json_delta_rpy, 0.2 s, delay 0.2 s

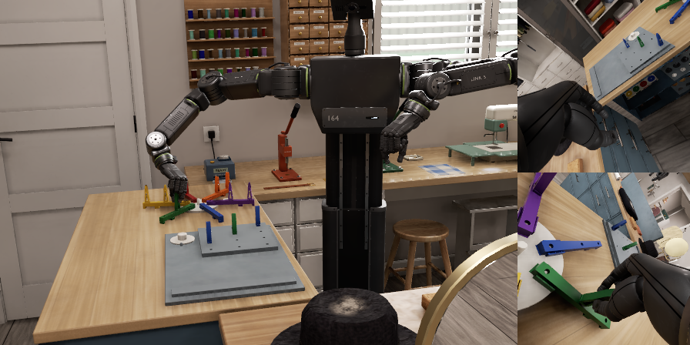R 192 -559 58, 26 -3 -96, 45 89 9, 4, tips 11 28 103, 13 50 105, 6 38 52, -9 36 47, -18 35 43. L 422 98 246, 0 0 -100, -47 88 0, 12, tips 13 -22 105, 12 -57 106, 6 -37 62, -9 -33 56, -18 -33 50. Base. Camera 1788 1 557, -95 -17 -24, -17 98 -4

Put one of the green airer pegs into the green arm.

{"right": {"position": {"x": -0.1, "y": 0.8, "z": 22.3}, "grip": 0.12, "thumb": {"thumb_x": 0.0, "thumb_y": -1.5, "thumb_z": 0.1}, "index": {"index_x": 0.1, "index_y": 2.9, "index_z": 0.1}}, "left": {"grip": 0.14}}
